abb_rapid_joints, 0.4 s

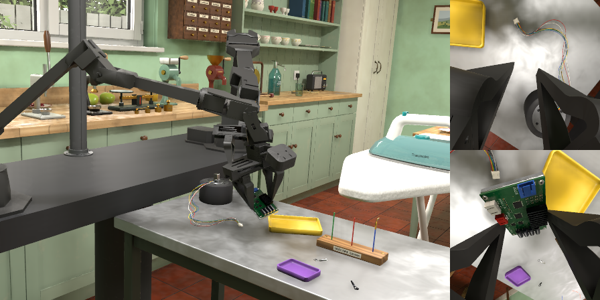R joints 39 47 55 7 66 58, 511 -78 77, 10 21 -97, 36 90 23, 49. L joints 52 29 84 10 42 158, 385 16 112, 17 -40 -90, -93 -37 -1, 28. Camera 1019 -964 391, -56 81 -20, 82 58 5
T_ROB_R: MoveAbsJ [38.8,47.5,54.8,6.8,65.8,58.2], vmax, fine, tool0;
T_ROB_R: g_MoveTo 49.4;
T_ROB_L: MoveAbsJ [52.1,28.8,84.5,9.7,42.0,158.0], vmax, fine, tool0;
T_ROB_L: g_MoveTo 28.2;

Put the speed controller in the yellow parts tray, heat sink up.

T_ROB_R: MoveAbsJ [43.6,54.4,44.7,-2.3,62.5,37.0], vmax, fine, tool0;
T_ROB_R: g_MoveTo 38.9;
T_ROB_L: MoveAbsJ [52.8,16.0,99.7,7.8,39.3,160.0], vmax, fine, tool0;
